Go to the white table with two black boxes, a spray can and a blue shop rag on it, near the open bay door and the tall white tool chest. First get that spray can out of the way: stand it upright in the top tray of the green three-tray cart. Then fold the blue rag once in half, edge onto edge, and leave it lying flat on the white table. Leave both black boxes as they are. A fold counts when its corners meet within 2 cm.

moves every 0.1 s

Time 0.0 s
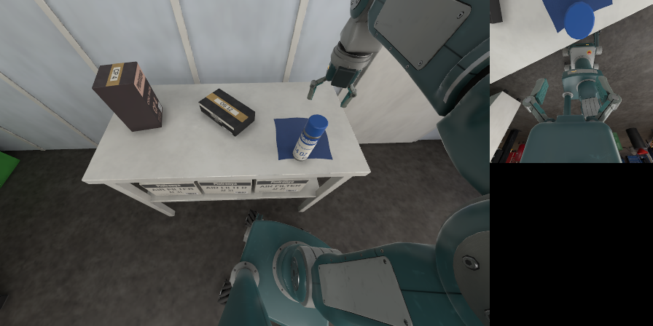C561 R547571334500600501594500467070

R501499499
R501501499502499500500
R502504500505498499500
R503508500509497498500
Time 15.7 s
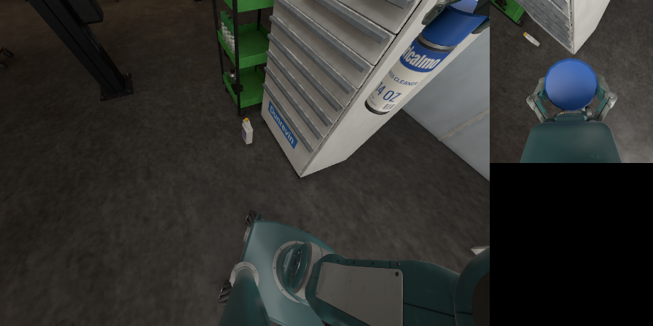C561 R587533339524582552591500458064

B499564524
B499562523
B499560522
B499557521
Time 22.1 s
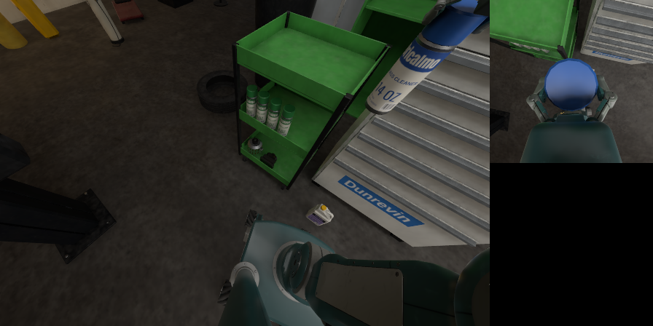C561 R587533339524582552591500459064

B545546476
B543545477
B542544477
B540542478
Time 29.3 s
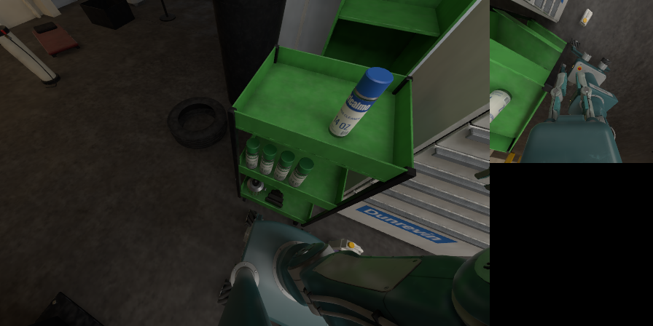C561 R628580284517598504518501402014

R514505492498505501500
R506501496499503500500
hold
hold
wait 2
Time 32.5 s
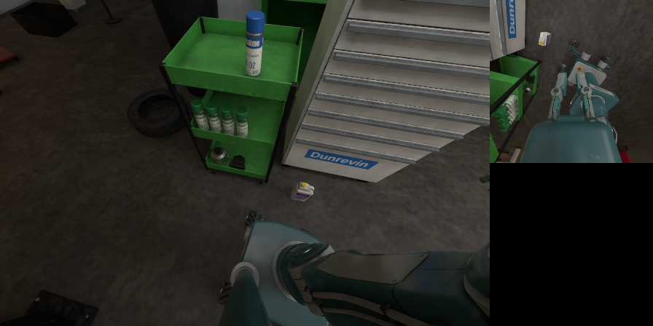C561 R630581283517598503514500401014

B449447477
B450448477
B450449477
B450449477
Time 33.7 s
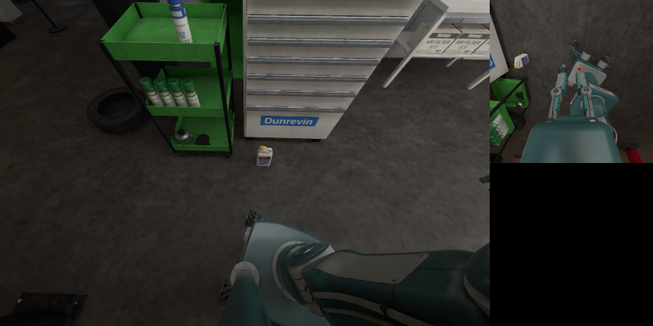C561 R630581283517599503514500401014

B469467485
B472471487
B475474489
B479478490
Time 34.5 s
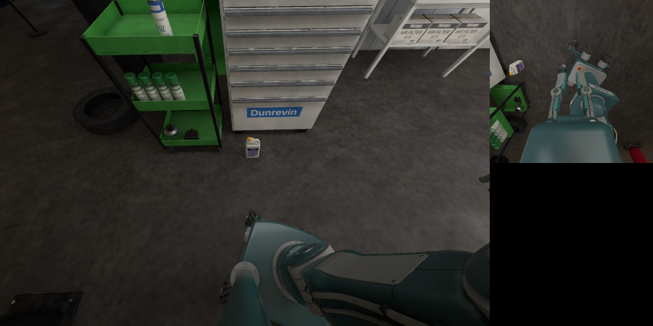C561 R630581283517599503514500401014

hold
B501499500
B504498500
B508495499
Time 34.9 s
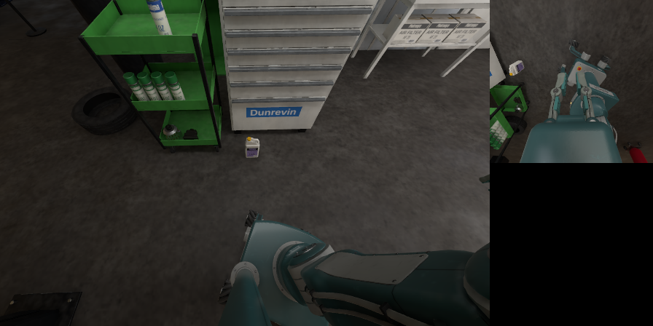C561 R630581283517598503514500401014

B511493499
B514491499
B516489499
B519488498
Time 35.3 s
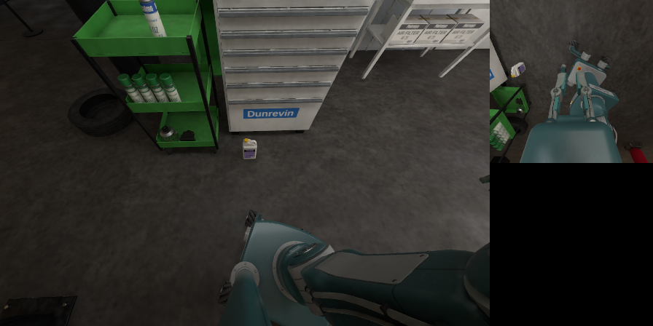C561 R630581283517598503514500401014

B522487498
B525485498
B528483498
B530481497
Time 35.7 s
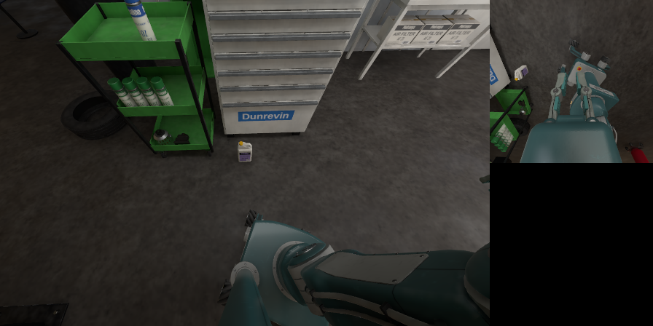C561 R630581283517598503514500401014

B533479497
B535477497
B538476497
B540475496
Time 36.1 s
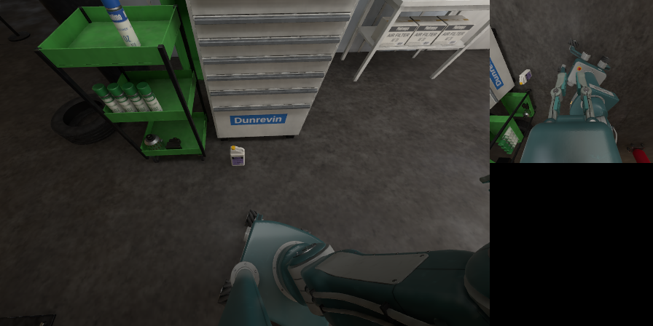C561 R630581283517598503514500401014

B543473496
B545471496
B547470496
B549469496
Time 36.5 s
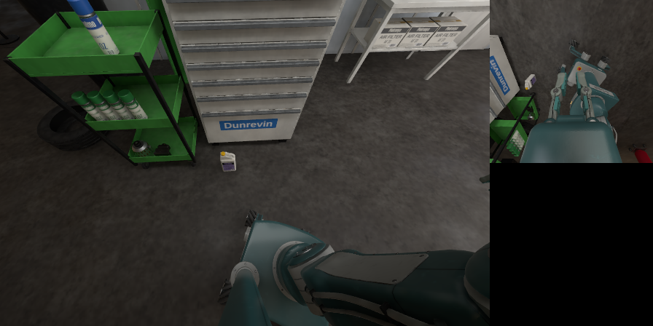C561 R630581283517598503514500401014

B551468496
B552467495
B554466495
B556465495
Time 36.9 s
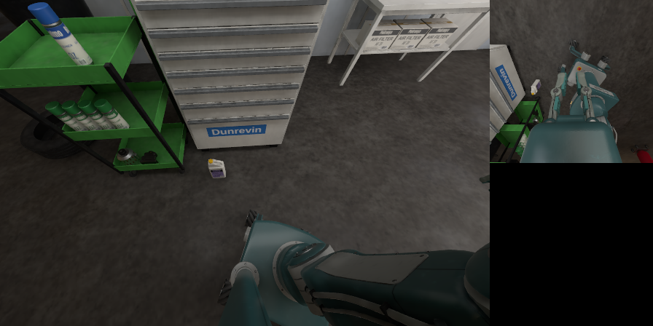C561 R630581283517598503514500401014

B557464495
B558463495
B559462495
B560462495
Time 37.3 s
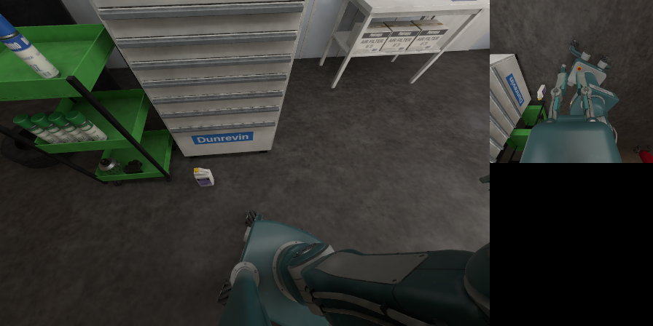C561 R630581283517598503514500401014

B562461495
B563461495
B562460495
B563460494
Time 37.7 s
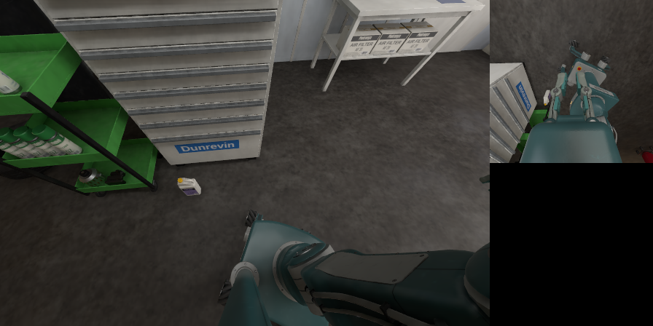C561 R630581283517598503514500401014

B563460494
B564460495
B563460495
B563460494
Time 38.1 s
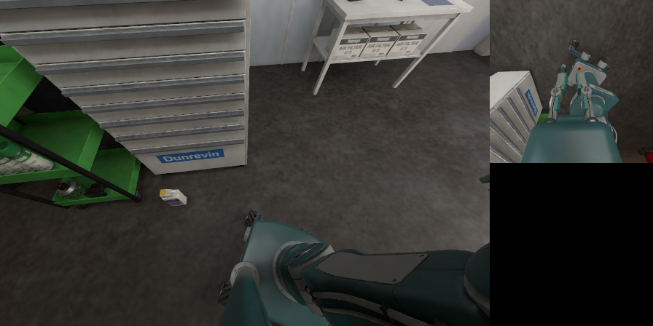C561 R630581283517598503514500401014

B563460494
B563460495
B562460495
B561461495
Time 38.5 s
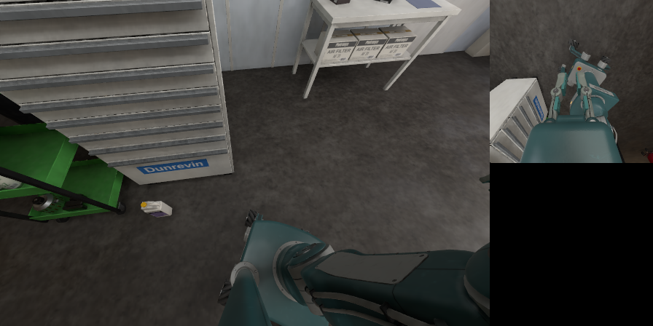C561 R630581283517598503514500401014

B561461495
B560462494
B558463494
B557464495
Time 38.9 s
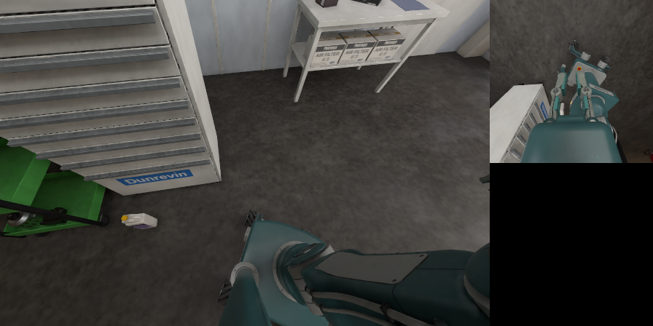C561 R630581283517598503514500401014

B556465496
B555466496
B553467495
B551467495
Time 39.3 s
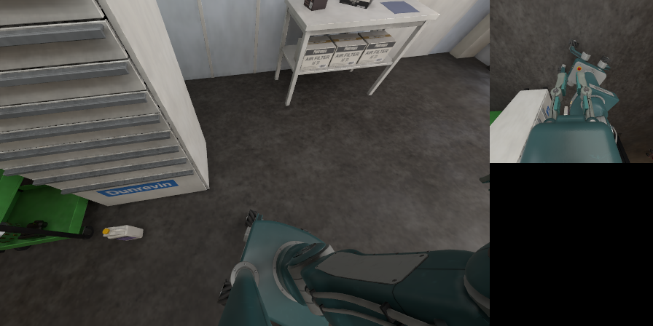C561 R630581283517598503514500401014

B549468496
B547470496
B545472496
B543473496
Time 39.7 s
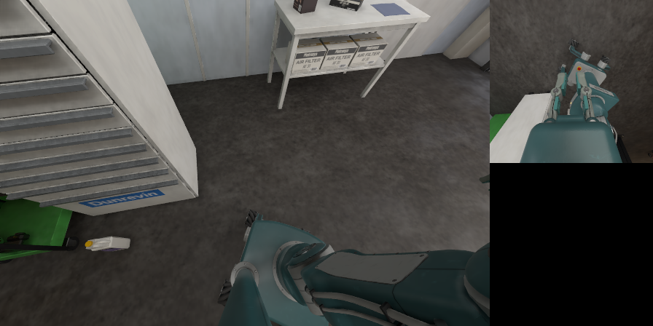C561 R630581283517598503514500401014

B541474496
B538476497
B536477497
B534479497
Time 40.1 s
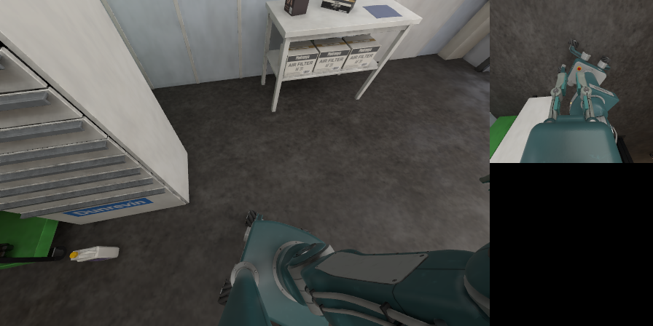C561 R630581283517598503514500401014

B531480497
B528482498
B525484498
B523486498
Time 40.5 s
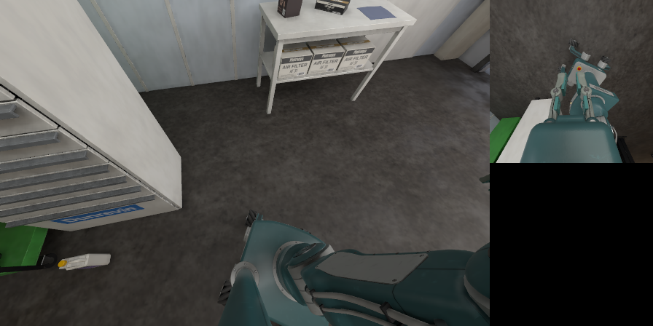C561 R630581283517599503514500401014

B520488498
B517490499
B514491499
B511493499
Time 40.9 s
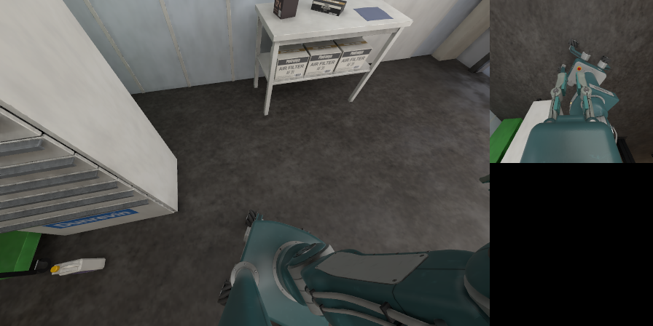C561 R630581283517599503514500401014

B508495499
B505497499
hold
hold
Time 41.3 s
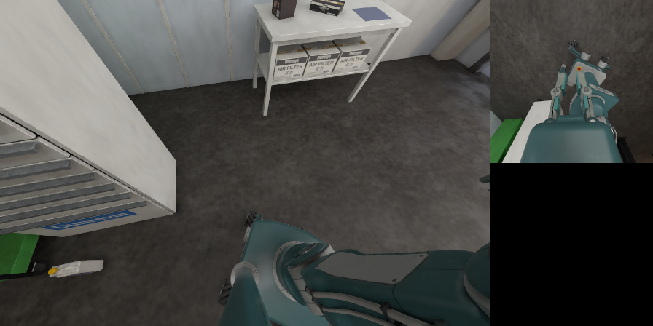C561 R630581283517599503514500401014

hold
B501500500
B503499500
B506498500
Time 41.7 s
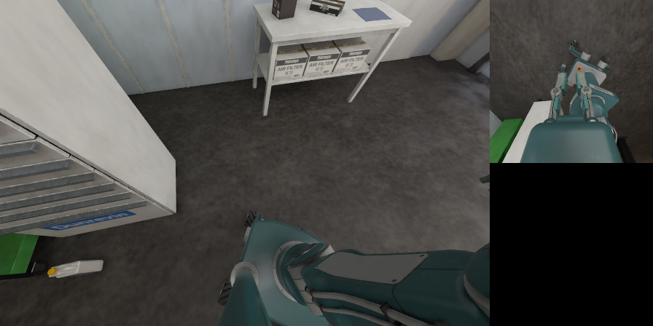C561 R630581283517598503514500401014

B510497501
B514496501
B517495501
B520495502
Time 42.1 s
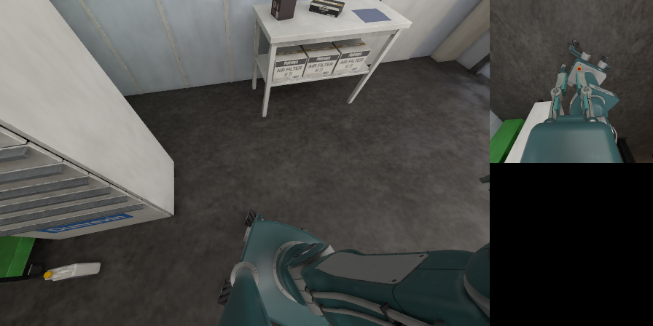C561 R630581283517598503514500401014

B523494502
B526493502
B530492502
B533491502
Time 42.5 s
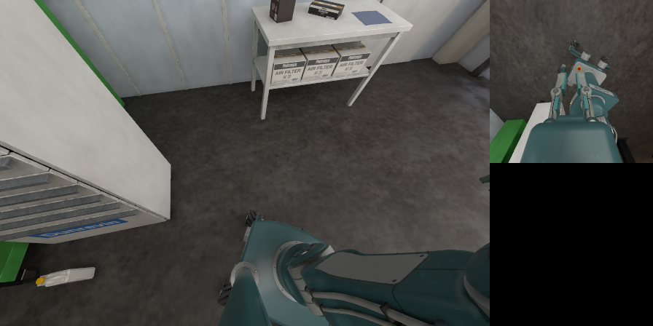C561 R630581283517598503514500401014

B536490502
B539489503
B542488503
B544488503
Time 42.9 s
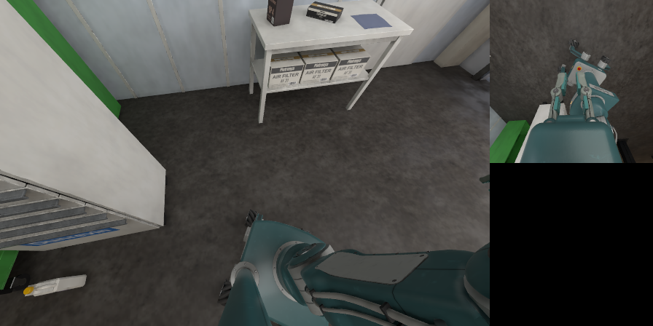C561 R630581283517598503514500401014

B547487503
B550487504
B552486504
B554485504
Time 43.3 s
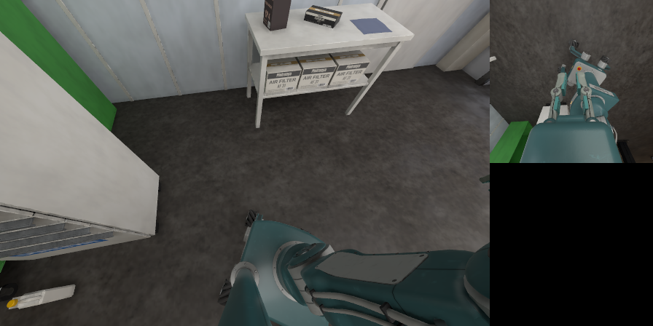C561 R630581283517598503514500401014

B557484504
B559484504
B561484504
B563483504
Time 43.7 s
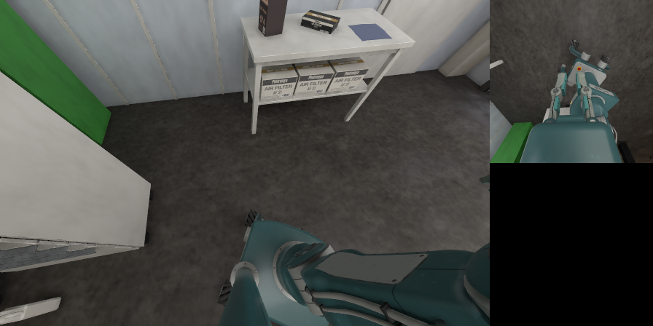C561 R630581283517598503514500401014

B565482505
B566482505
B567482505
B568481505
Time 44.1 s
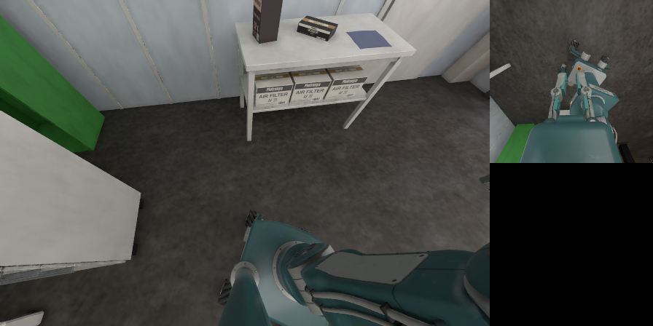C561 R630581283517598503514500401014

B570481505
B571481505
B571481505
B571480505
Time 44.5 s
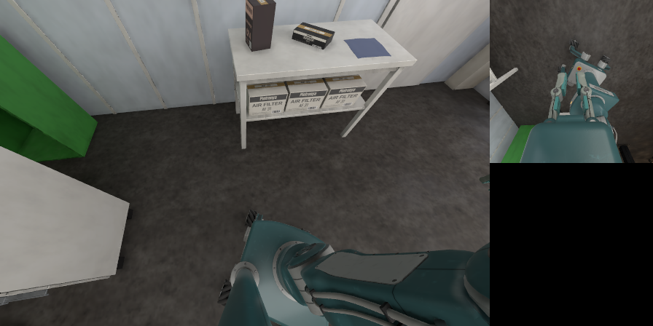C561 R630581283517598503514500401014

B572480505
B573480505
B573481505
B573481505
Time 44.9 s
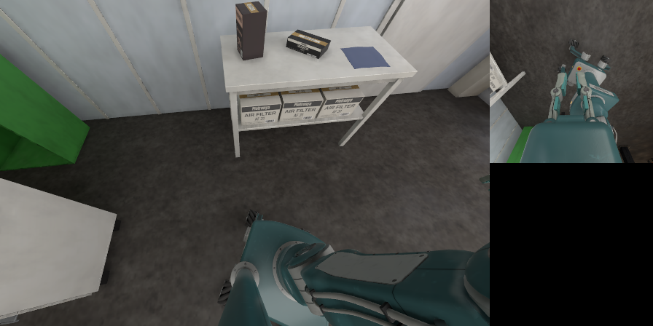C561 R630581283517598503514500401014

B572480505
B572480505
B571480505
B571481505
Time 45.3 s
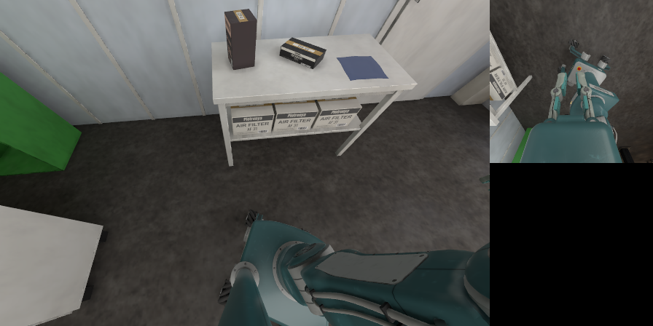C561 R630581283517598503514500401014

B570481505
B568481505
B567482505
B566482504
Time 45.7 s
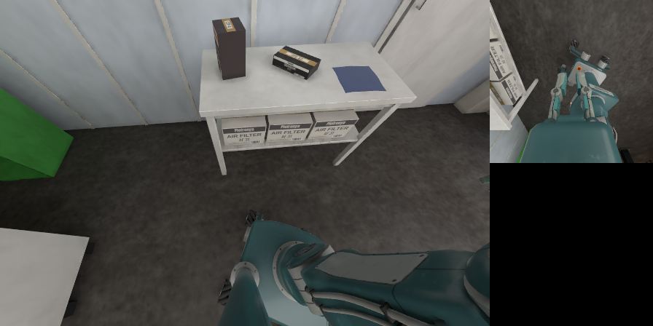C561 R630581283517598503514500401014

B565483504
B563483505
B561483504
B559484504
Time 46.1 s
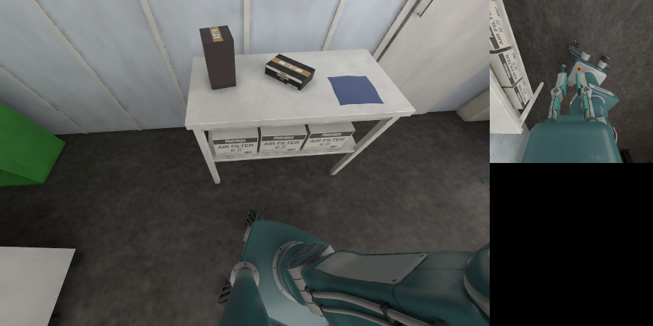C561 R630581283517598503514500401014

B557485504
B555485504
B553485504
B550486504
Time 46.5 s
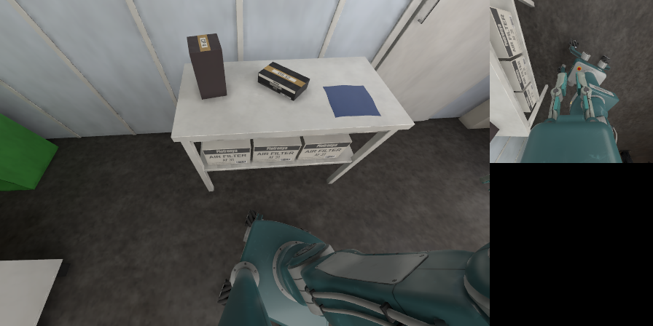C561 R630581283517598503514500401014

B547487503
B545488503
B543489503
B540489503
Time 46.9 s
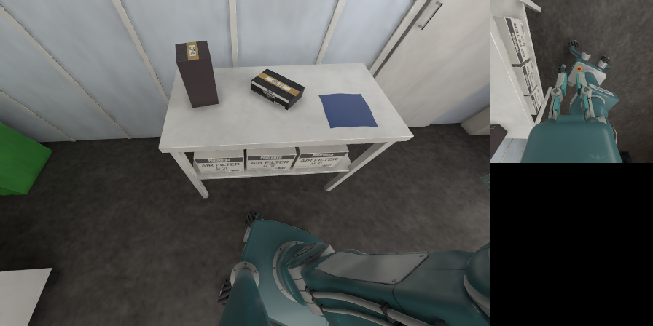C561 R630581283517598503514500401014

B536490502
B533491502
B530492502
B527492502
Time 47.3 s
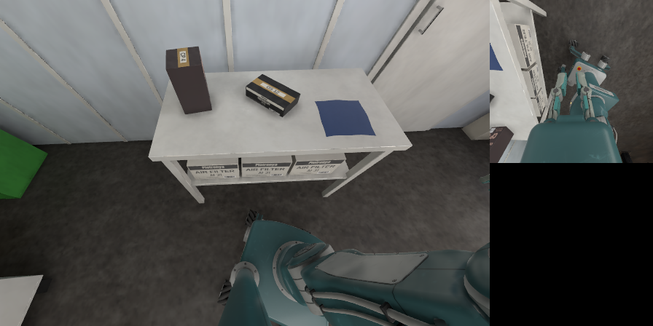C561 R630581283517599503514500401014

B523493502
B520494502
B517496501
B514497501
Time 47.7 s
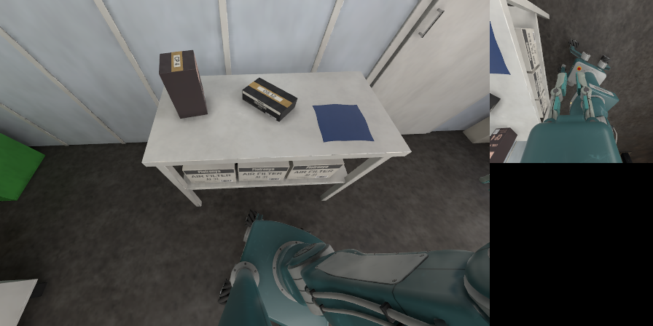C561 R630581283517599503514500401014

B510497501
B507498500
hold
hold
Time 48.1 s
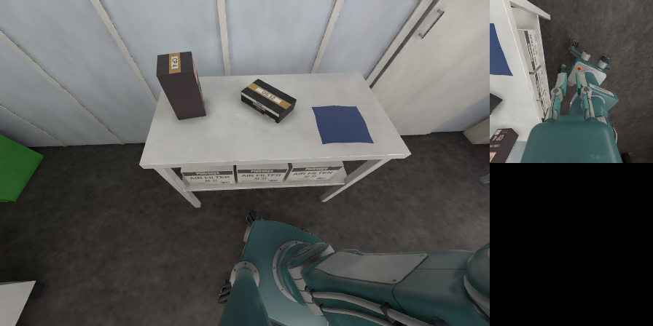C561 R630581283517599503514500401014

hold
hold
hold
B502501500
B510504501
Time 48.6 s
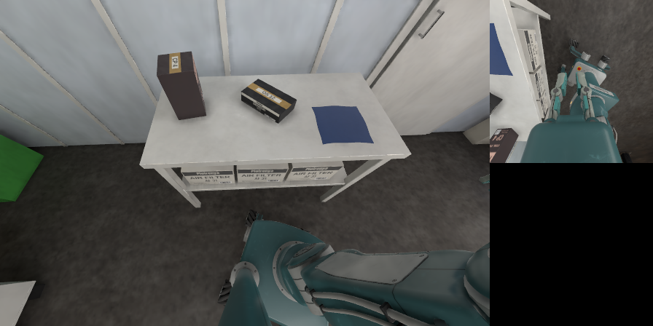C561 R630581283517598503514500401014

B524509503
B536513505
B539514506
B531511505
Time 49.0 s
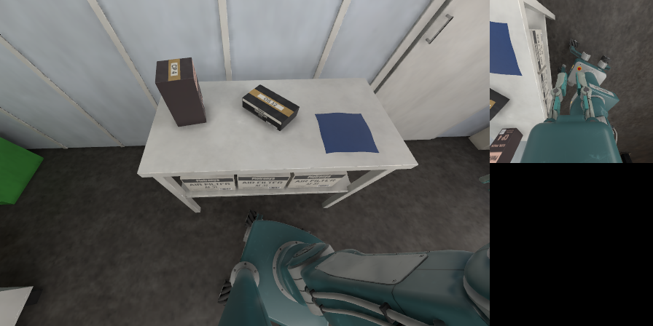C561 R630581283517598503514500401014

B516506502
hold
hold
hold
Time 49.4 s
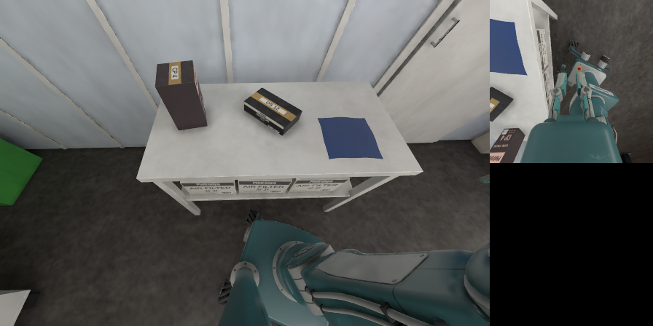C561 R630581283517598503514500401014

hold
hold
R498504506
R497511514500501501500
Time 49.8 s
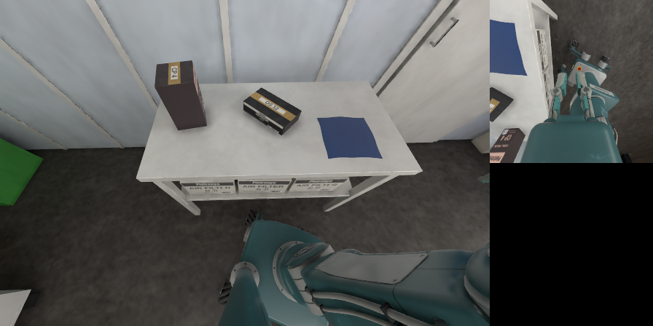C561 R630582284517598503514500401014

R495518523500502502500
R493524531500502502500
R492528535500502502500
R492530537500502503500
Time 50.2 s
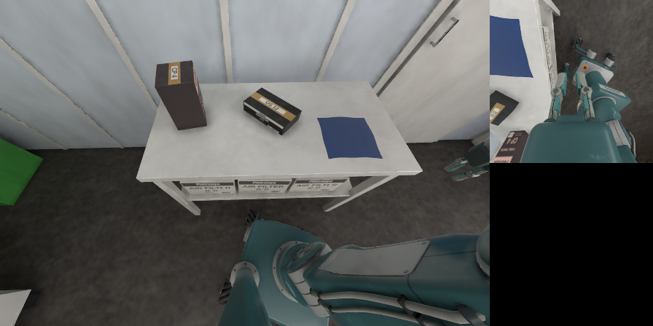C561 R627591295515599502512500401014

R491531537500502503500
R491530537500502503500
R492530538500502503500
R492530538500502502500
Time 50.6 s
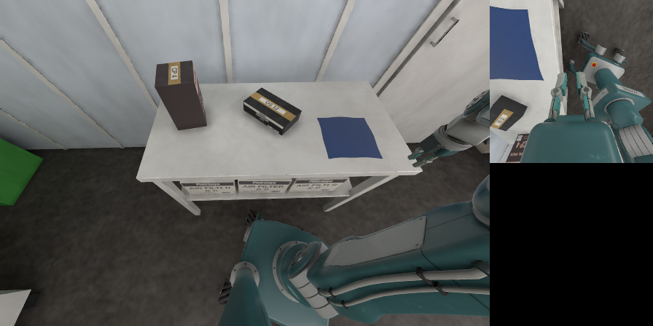C561 R623607314509600500508500400014

R492530537501502502500
R491530537501502503500
R492530537501502503500
R492530537500502502500
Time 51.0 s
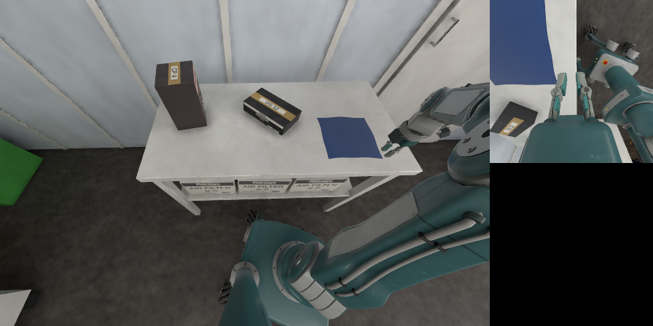C561 R619621331505600500505500400014

R492530537500503502500
R492530537501503503500
R492529536501502503500
R493529532501502502500
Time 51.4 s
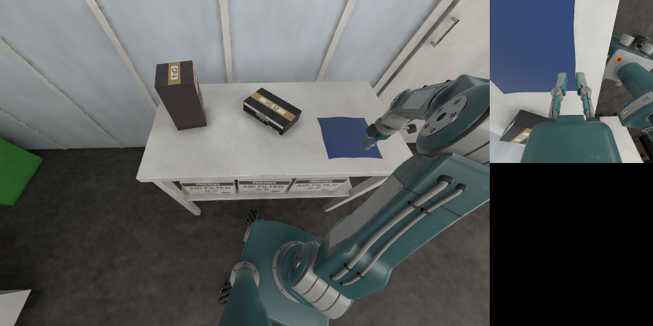C561 R616635348501600500501500400014

R495528522
R497527512500500501500
R500521504
R500516500501500500500
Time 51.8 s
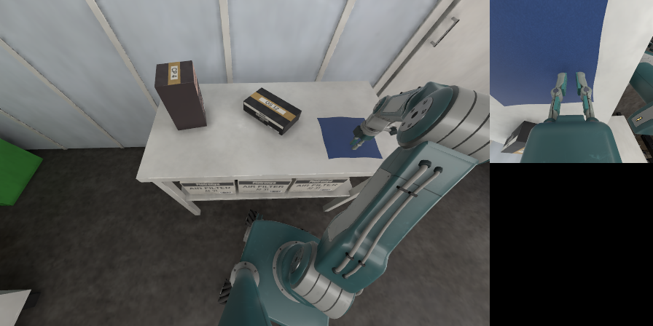C561 R614647355500600499500499400014

R500511499
R500509499
R500504499
hold
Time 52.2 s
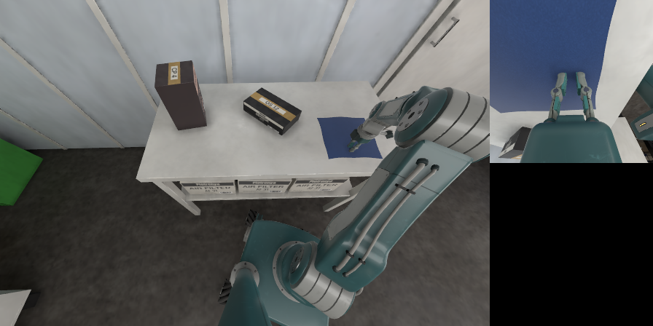C561 R614651355500600500500500400014

hold
R500501499
R500502499
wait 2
R500502491
R499501482
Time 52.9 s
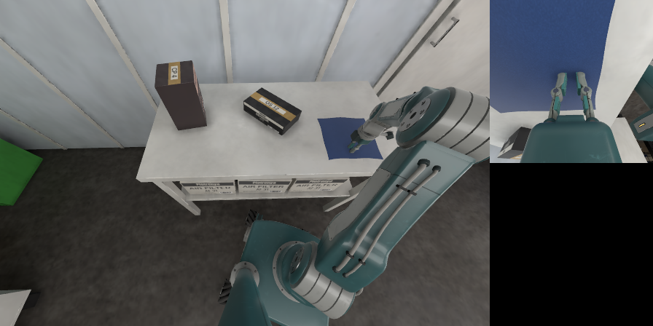C561 R614651353500600500500500400014

R499501477
R500501475
R500500474
R499500474
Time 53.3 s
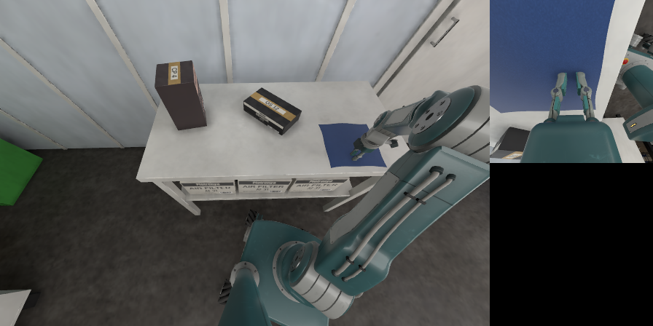C561 R614651344500600500500500400014

R499500474
R500500474
R500500477
R500500481
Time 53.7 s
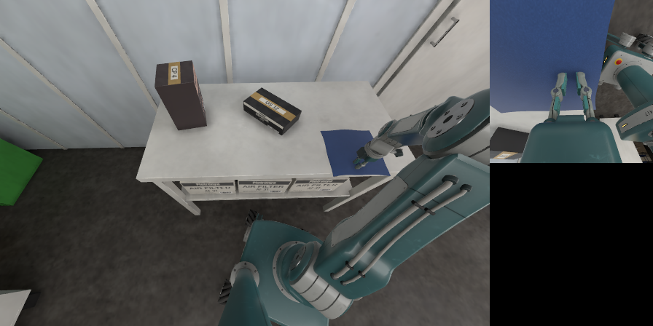C561 R614651333500600500500500400014

R499500488
hold
R500500498
hold
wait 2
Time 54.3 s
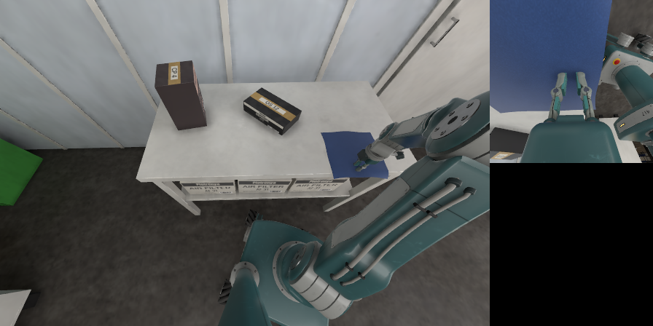C561 R614651331500600500500500400014

R500492498
R500484498500500500503
R500482495503500500500
R500484492507500500506
